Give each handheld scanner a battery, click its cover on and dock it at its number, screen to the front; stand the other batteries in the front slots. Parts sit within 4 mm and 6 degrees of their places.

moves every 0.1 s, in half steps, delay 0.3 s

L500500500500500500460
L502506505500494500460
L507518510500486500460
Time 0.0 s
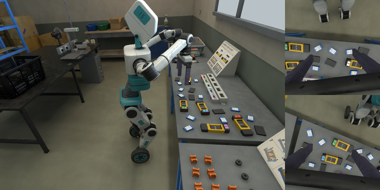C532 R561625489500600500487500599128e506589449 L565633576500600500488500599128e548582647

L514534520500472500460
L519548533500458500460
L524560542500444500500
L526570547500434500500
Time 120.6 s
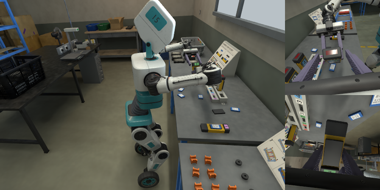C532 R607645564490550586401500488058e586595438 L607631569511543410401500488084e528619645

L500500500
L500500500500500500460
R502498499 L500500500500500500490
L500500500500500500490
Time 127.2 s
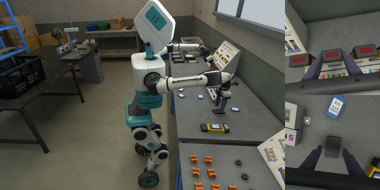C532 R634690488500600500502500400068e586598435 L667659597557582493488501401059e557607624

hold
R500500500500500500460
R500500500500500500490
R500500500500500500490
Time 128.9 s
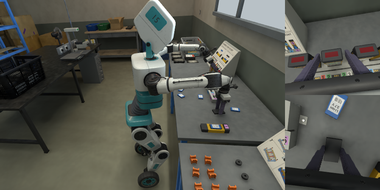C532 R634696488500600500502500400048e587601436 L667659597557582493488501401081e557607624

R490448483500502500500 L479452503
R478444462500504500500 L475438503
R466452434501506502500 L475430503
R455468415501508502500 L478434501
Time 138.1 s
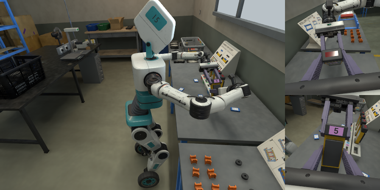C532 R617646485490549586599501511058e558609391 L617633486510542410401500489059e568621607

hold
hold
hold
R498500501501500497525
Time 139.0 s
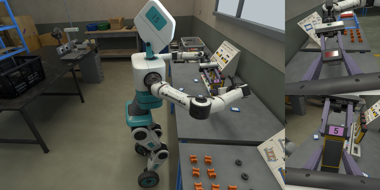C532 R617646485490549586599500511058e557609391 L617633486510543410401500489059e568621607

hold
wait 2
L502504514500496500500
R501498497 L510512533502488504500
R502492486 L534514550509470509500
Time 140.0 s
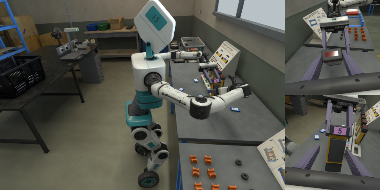C532 R617645484489549586599500512083e557609391 L621636492519546413403497477059e566618611

R498544573496514500500 L576506571521428521500
R496558592496514500500 L574508572521428521500
R495560595497514499500e527500521 L572510571521428521500
R495560595497514499500 L566514567520434520500
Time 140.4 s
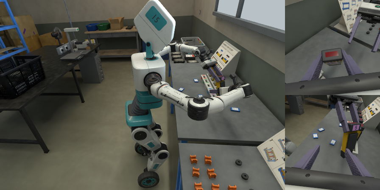C532 R618644482494551586600500507083e555609389 L637638506547563438425491434059e565600611

R495558595497514499500 L555520558516444515500
R495560595496514500500 L535528539510462508500
R495560595496514500500 L518530520506480504500
R495560595497514499500 L506520508
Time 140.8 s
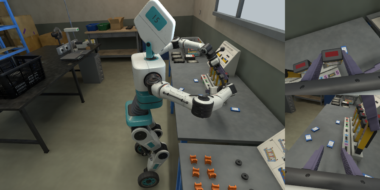C532 R617657503502553585600500497056e562609394 L653640521558578478470496405059e568589596

R496560592497514499500 L499506503501498502500
R495558581497514499500
R497554565497512499500
R499546540
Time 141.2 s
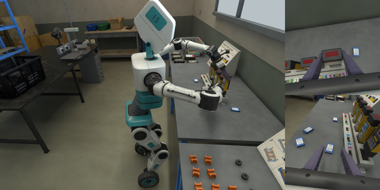C532 R616670523510556582599500487056e573609406 L659646527558581493488500401059e571590589

R500536520498504501500
R501522506
hold
hold
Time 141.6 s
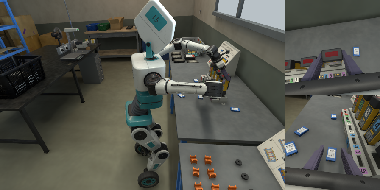C532 R616682538516557581598500480056e583605422 L658646527557582494489500401059e571590588

hold
L499516498499502498500
L498534496
L499544498
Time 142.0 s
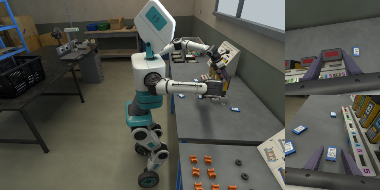C532 R616685538517557580598500479056e584606424 L658646527557582494489500401059e571590588

L500544500
L503546501499500498500
R500500500 L503536501
L502518499
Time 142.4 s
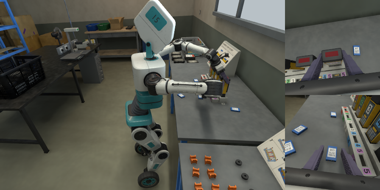C532 R616685538517557580598500479056e584605424 L658653527557582493488500401059e571592589

hold
hold
hold
L500500500500500500500
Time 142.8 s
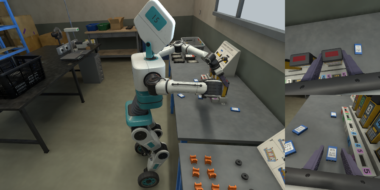C532 R615684538517557580598500479056e584605424 L658659527558581493488500401059e572596589

hold
hold
hold
R500518500 L500504500500500500522
R502534499500502500500 L501506502499500498500
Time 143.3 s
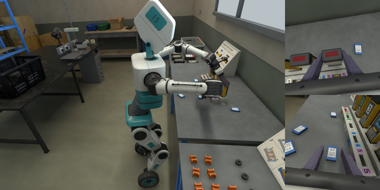C532 R616685538517557580598500479056e584605424 L658659527558581493488500401059e572596589

R503540501
R503536501499502498460 L503506501
R501524502499502498460
R500510500500502500460
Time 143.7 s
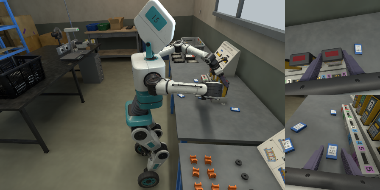C532 R616689538518557580598500478056e584608425 L658659527558581493488500401075e572596590

hold
R500500500500500500460
R500500500500500500490
R500500500500500500490
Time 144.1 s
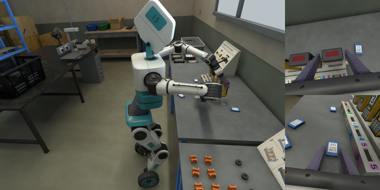C532 R616694539519557580597500477037e585611427 L658660527558581493488500401081e572596590

R500500500500500500490
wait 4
R500482500 L494486501
R500462500 L487472501
R500440500 L478452501
R498428501 L472440502
R500438500 L475432503
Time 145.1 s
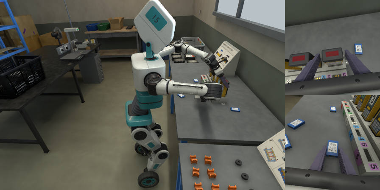C532 R616692539519557580597500477037e585609426 L658659527558581493488500401081e572596590

R500456500 L479434503
R500478500 L487450501
L494466501
L498482501
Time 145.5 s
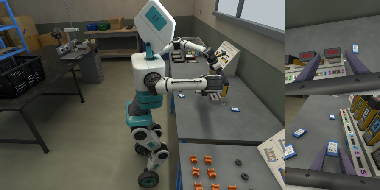C532 R616679539519558579597500477037e583598426 L653646527559581493488500401081e569589593

L500494500
hold
hold
L484504514500500504500
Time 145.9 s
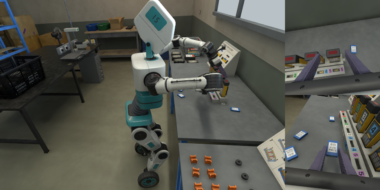C532 R616676539519558580597500477037e582596425 L651638528558581493488500401081e568585594

L465506529502500508500
L444508550501500511500
R501498502499498498500 L425510567502500514500
R504498505490492493500 L410512578502500519500e455490580
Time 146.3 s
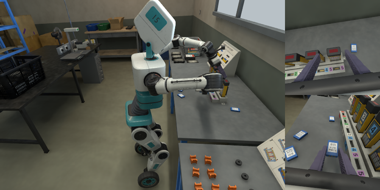C532 R616676538519557580597500477037e582596425 L649639530557582493488500401081e567585595

R510496508481482487500 L404514583503500521500
R517496514468470477500 L403514586503500521500
R524496518458462471500 L402514584503500521500
R526492519454458466500 L402514584504500523500
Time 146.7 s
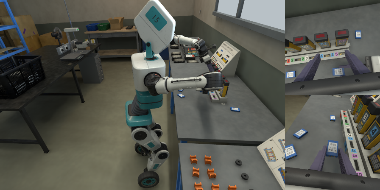C532 R617676539517561578598495482037e583595426 L632641544548588494488500401081e561584609

R526492519450456463500 L403514586504500523500
R527492516450456463500 L403514586502500523500
R529492515450456463500 L400514585502500523500e425518558
R530490513450456463500 L402512584503500521500e422518551
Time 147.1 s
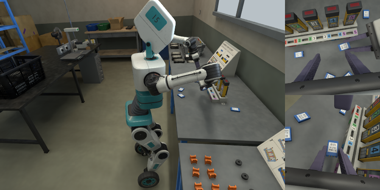C532 R622675543512579560595473516037e585589439 L611644563535594496488500401081e548585626

R530488513450456463500 L402512584503500521500
R531488515452456462500 L400512585504500523500
R532488516450454463500 L402512584504500523500
R533486516450454463500e488520574 L409510579503500521500
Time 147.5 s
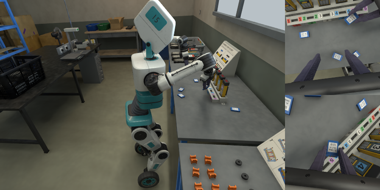C532 R627673546518592535577464553037e584583459 L593646579522597497488500401081e532590640

R534486517451456465500e496542559 L417510573502500519500
R538492520454458466500e496550554 L435508556502500514500
R536500521458460466500e495548551 L458506537503500512500
R525512515471472476500e499544531 L480502518
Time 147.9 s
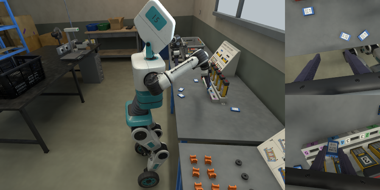C532 R635670549539592506539478590037e580583478 L570649599506600499488499401081e514599648

R512522508485486487500e504538514 L494500505
R506516504
R501508502499498498500
hold
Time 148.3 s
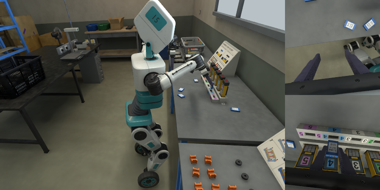C532 R641671553555583494514498599037e579594488 L563650606500600500488500401081e506604650

hold
R498512496
R494524496
R495532498
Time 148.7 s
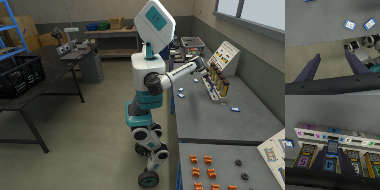C532 R641673553557582494511500599037e580597489 L562650606500600500488500401081e506603650

R497534499e506526499
R500532500e508532498
R497532499e506530499
R497516499
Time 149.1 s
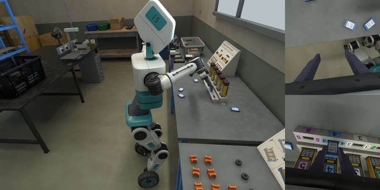C532 R641678553558581494511500599037e580598489 L563650606500600500488500401081e506603650

hold
hold
R496502500499500503522
hold
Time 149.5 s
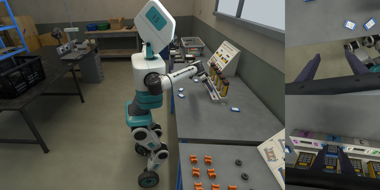C532 R641683553558581494511499599037e581604488 L563650606500600500488500401081e506603650

hold
R496500500500500500500
hold
hold
R502500499
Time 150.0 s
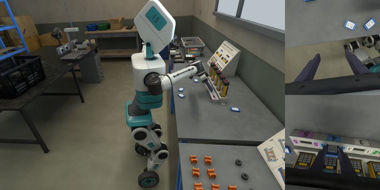C532 R641683553557582494511500599037e581604488 L563650606500600500488500401081e506603650

hold
hold
hold
R492482502
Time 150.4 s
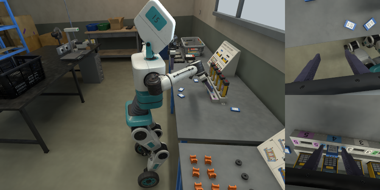C532 R641683553558582494511500599059e581604488 L563650606500600500488500401081e506603650

R482462499
R470442483500502500500
R461434463499502498497
R457442430498504496500
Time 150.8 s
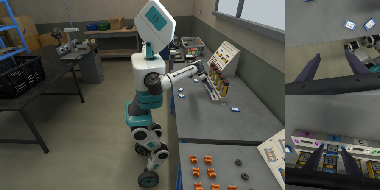C532 R640682553557582494511500599059e581603488 L563650606500600500488500401081e506603650

R457458401498508496500
R467474383498508496500
R481484377498510495500
R503496376497512493500
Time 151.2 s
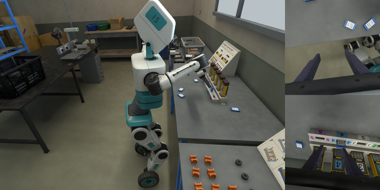C532 R632669545559580493512499599059e582590478 L563650606500600500488500401081e506603650

R527508380495512494500
R557522393495510494500
R578532412497510493500
R595542433498510495500
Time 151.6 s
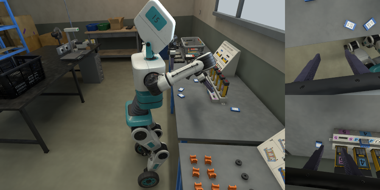C532 R629665516563577488519499598056e583582458 L562650606500600500488500401081e506603650

R602548449498508495500
R599550461499506494500
R588552471499506494500
R559546484
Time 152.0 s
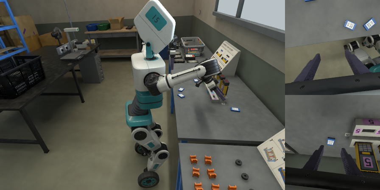C532 R646673498565574482526500596056e585586446 L563650606500600500488500401081e506603650

R530538493e510544502
R511520499499500498500e506534493
R503508501e502512499
hold
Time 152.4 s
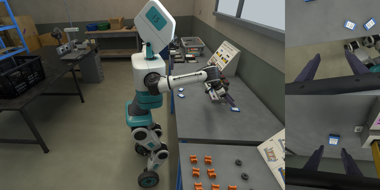C532 R662682493567572479530500595056e588597448 L563650606500600500488500401081e506603650

hold
R500516500
R502534499
R502542499502500499500
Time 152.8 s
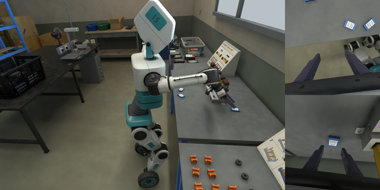C532 R663685493567571479530500595056e589601447 L563650606500600500488500401081e506603650

R500536500501500497460
R500522500499500498460
R500510500500498500460
hold
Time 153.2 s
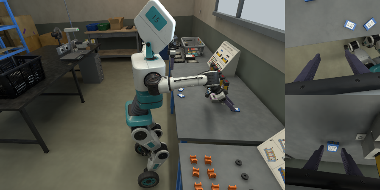C532 R663691492567571479530500595056e589604448 L563650606500600500488500401081e506603650

R499502498500500500462
hold
hold
hold
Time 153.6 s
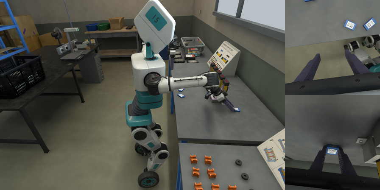C532 R663694492568570479529500596037e589606449 L562650606500600500488500401081e506603650

hold
R500482500 L506508493498494505476
R497460499503502501500 L511518486494484511500
R483436501513512499500 L519532474489472520500
R460428505524524495500 L525542464486462528500
R443434506536538492500 L533550456485454535500
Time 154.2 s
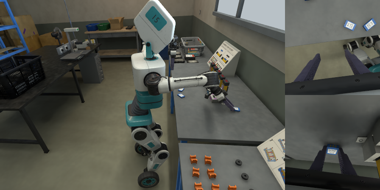C532 R663691492568570479530500595037e589605449 L563651605497600499491499400081e507603650

R430448506546550490500 L535554451484450538500
R426456507552554489500 L538556448483448539500e571504477
R430462510552554489500 L539556447483446539500e567508474
R438468513552554489500 L541556446483446539500
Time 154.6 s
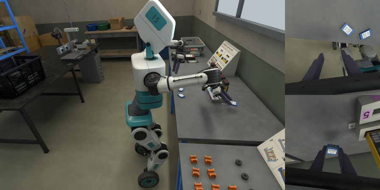C532 R653677493566572480549478585037e587598442 L569661597476596485523491403057e520601647

R444474517552554489500 L542556448482446537500
R449476519553556491500 L538556454484454532500
R455478523553554491500 L531552462487464526500
R466482527552554489500 L521542475492476517500
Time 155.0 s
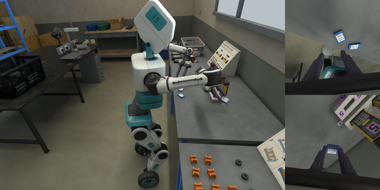C532 R639669496565574483572447544037e586596437 L578673585459582461561493421057e535603641

R474486529552554489500e506512517 L512532488496486506500
R479490536552554489500 L505518496498494501500
R487492539552554489500
R498496538552554489500 L500500500
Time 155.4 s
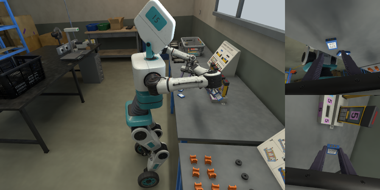C532 R630665501564575486575434488037e586599436 L583683578457571445579500439057e544611636

R505500544552552489500
R513502547551552488500
R521506550551552488500
R526510552552554489500
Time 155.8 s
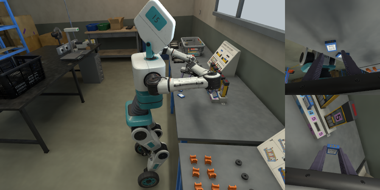C532 R628664508565575489557442442037e588604441 L584685578457571443580500440057e544613636

R529514555552552489500
R531522554550548488500
R529528548543542489500
R519532531530528493500
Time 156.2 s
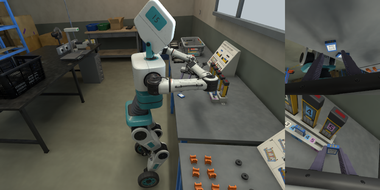C532 R632665519567574491522468408037e590612450 L584685578458571444580500440057e544613636

R509532516515514495500
R504520505
R501506502
hold
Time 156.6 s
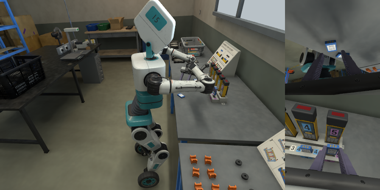C532 R638672529569572492489499401037e590620459 L584685578458571444580500440057e544613636

hold
R500512500
R500526500
R500534500
R500534500
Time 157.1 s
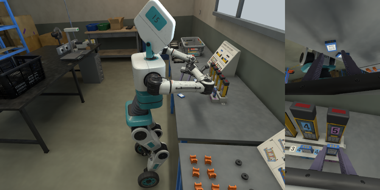C532 R638673529570571492489500401037e589622459 L584685578458571444580500440057e544613636

R500532500
R500526500
R500516500
hold
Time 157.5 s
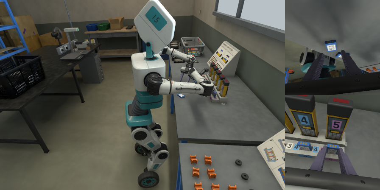C532 R638680529570571492489500401037e589626460 L584685578457571444580500440057e544613636

hold
R502502499500500500500
hold
hold
hold
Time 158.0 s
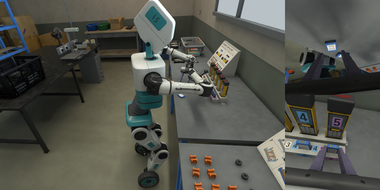C532 R639682529571570492488500401037e589627460 L583685578458571444580500440057e544613636

R500500500
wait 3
R500500500500500500522 L500504500
R500504500501500502500 L500518500
R500508500 L500534500
L497540499
L497538499500500500460
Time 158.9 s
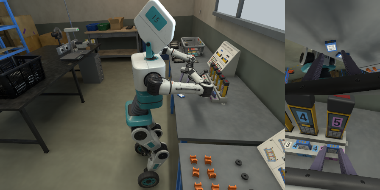C532 R639682529571570492488500401037e589627460 L584685578458571444580500440057e544613636

R500500500 L498524501500500500460
L500510500500500500460
hold
L500500500500500500460
